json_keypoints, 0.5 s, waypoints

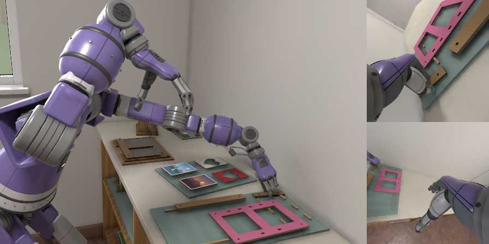R 425 -258 447, 0 0 -100, 100 0 0, 96, tips 15 -12 123, 21 106 124, 4 106 125, -13 107 122. L 740 217 24, 32 12 -94, -37 93 0, 12, tips 15 -27 125, 15 -63 126, 7 -44 73, -10 -40 65. Base. Camera 586 -1061 661, -13 95 -29, 99 15 4
{"right": {"points": [424.6, -257.8, 566.6, 366.8, -257.8, 446.5, 482.8, -257.8, 446.7], "thumb": [14.9, -12.0, 123.1], "index": [21.1, 105.6, 124.2], "middle": [3.9, 106.3, 125.3], "ring": [-12.5, 106.7, 121.6]}, "left": {"points": [702.2, 201.8, 137.2, 734.7, 231.5, 24.5, 746.3, 202.1, 24.5], "thumb": [15.0, -27.0, 124.7], "index": [15.0, -63.4, 126.0], "middle": [6.6, -43.9, 72.9], "ring": [-10.0, -39.9, 65.0]}, "base": [0.0, 0.0, 0.000]}

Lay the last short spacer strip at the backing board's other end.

{"right": {"points": [424.8, -257.6, 566.6, 367.0, -257.6, 446.5, 483.0, -257.6, 446.7]}, "left": {"points": [699.0, 205.3, 135.0, 733.6, 230.8, 22.1, 744.0, 204.6, 22.9], "thumb": [15.0, -29.2, 124.2], "index": [15.1, -60.5, 125.3], "middle": [6.6, -43.7, 72.7], "ring": [-10.0, -40.0, 65.3]}}
